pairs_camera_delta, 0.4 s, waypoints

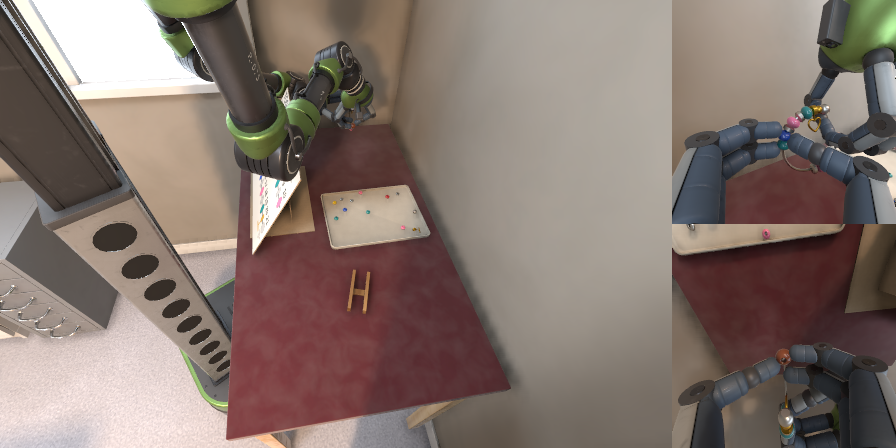R 52 -308 968, -6 42 90, -99 10 -12, 5, tips 0 -12 129, 12 14 131, -12 6 130. L 51 -371 988, 97 18 -18, -24 85 -46, 5, tips 0 12 129, 12 -10 130, -12 -10 131. Base. Camera 732, 2 -64 -77

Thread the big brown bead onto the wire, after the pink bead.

R: position x=+0 y=+1 z=+2 grip=-4 thumb thumb_x=+0 thumb_y=+3 thumb_z=-1 index index_x=+0 index_y=-4 index_z=-2 middle middle_x=+0 middle_y=+0 middle_z=+0 | L: position x=+0 y=+0 z=+0 grip=-5 thumb thumb_x=+0 thumb_y=-4 thumb_z=-2 index index_x=+0 index_y=+5 index_z=-3 middle middle_x=+0 middle_y=+5 middle_z=-2
